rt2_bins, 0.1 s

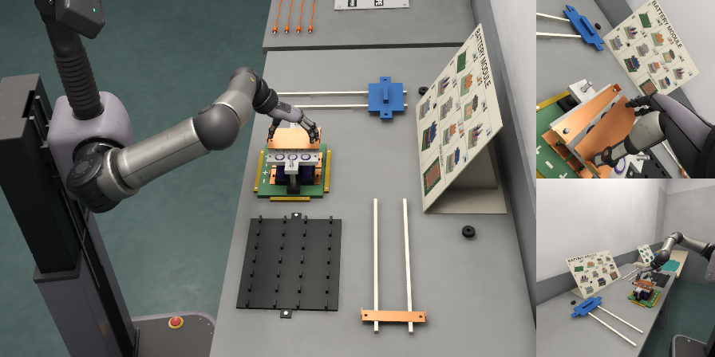R 487 119 120, 0 -1 -100, 99 -10 0, 81, tips 17 -13 102, 17 88 104, 4 102 103, -11 89 102. Base. Camera 436 -1301 1263, -1 74 -67, 99 -7 -9

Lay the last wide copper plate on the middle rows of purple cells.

0 128 128 126 128 128 128 0 128 128 128 128 128 128 128 128 128 128 128 128 128 128 128
